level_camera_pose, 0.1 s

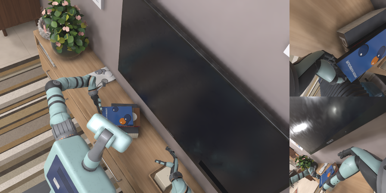R 248 1315 610, -79 9 61, 61 13 78, 81, tips 13 -10 103, 18 89 104, 3 90 105. L -87 1526 981, 40 2 -91, -4 -100 -4, 32, tips 12 -17 104, 18 -61 105, 4 -61 105. Camera 2176, 10 80 59, 99 -12 0
R562829402421509561561513578081t500500500i500500500m500500500 L478881495540502409496400496032t500500500i500500500m500500500

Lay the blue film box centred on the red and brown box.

L479880494544517412505401484033
